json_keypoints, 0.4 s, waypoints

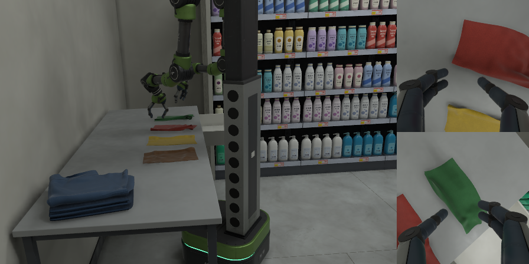R 490 -269 944, 35 -11 -93, -2 -99 11, 55, tips 0 -37 146, 12 35 147, -12 36 147. L 451 39 906, 22 -3 -98, -79 -59 -16, 54, tips 0 36 145, 12 -35 147, -12 -35 146. Base. Camera -896 1732 1452, 50 -81 -30, -86 -52 -4
{"right": {"points": [447.2, -256.6, 1055.0, 490.4, -232.2, 939.5, 489.2, -306.8, 947.6], "thumb": [0.0, -36.7, 145.7], "index": [11.5, 35.5, 146.5], "middle": [-11.5, 35.6, 146.5]}, "left": {"points": [424.8, 42.7, 1022.8, 422.0, 17.6, 899.9, 480.0, 61.3, 911.6], "thumb": [0.0, 35.9, 145.1], "index": [11.5, -34.9, 146.7], "middle": [-11.5, -34.6, 146.2]}, "base": [0.0, 0.0, 0.000]}

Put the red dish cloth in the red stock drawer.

{"right": {"points": [495.6, -268.1, 1029.6, 529.4, -248.7, 909.9, 492.4, -315.2, 912.9], "thumb": [0.0, -36.9, 145.7], "index": [11.5, 36.3, 146.2]}, "left": {"points": [422.3, -7.9, 1005.9, 403.7, -30.3, 883.8, 467.0, 7.5, 889.6], "thumb": [0.0, 35.8, 145.2], "index": [11.5, -35.1, 146.7]}, "base": [-0.1, -0.1, 0.000]}
